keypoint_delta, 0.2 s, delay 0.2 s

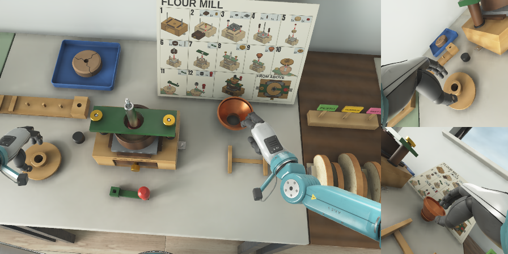R 171 831 368, -21 81 55, -29 -58 76, 29, tips 15 25 124, 24 69 126, 7 69 125. L -406 851 309, 0 100 0, -7 0 -100, 59, tips 15 -9 124, 24 -84 125, 7 -84 126. Base. Camera 918, 1 91 42, 100 -2 0

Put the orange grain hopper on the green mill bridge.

R492531524499496503501503494t500504500i500495500m500496500 L500500500500500496500500505t500501500i500500500m500500500
